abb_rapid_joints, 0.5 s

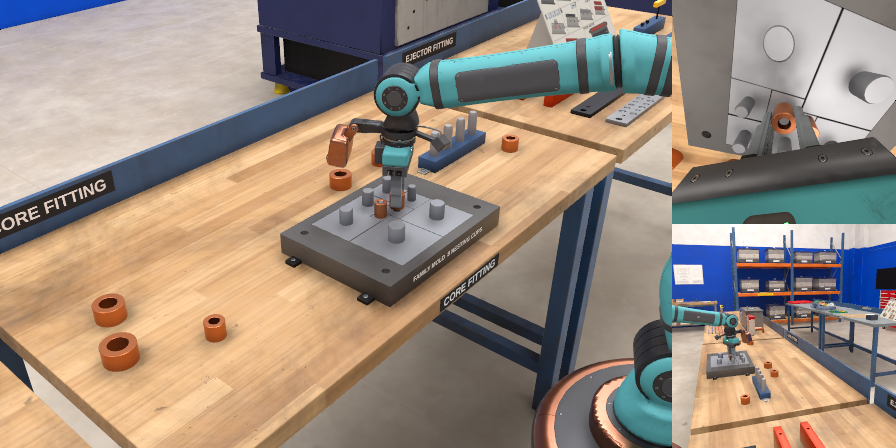R joints -23 -2 105 0 77 -6, 584 226 935, 0 0 -100, -48 88 0, 28. Camera -150 1231 1619, 57 -64 -51, -75 -66 -2
MoveAbsJ [-23.3,-2.3,104.8,0.1,77.2,-5.6], vmax, fine, tool0;
g_MoveTo 28.2;

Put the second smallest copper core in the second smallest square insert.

MoveAbsJ [-23.3,-2.2,105.8,0.1,76.2,-5.6], vmax, fine, tool0;
g_MoveTo 18.3;
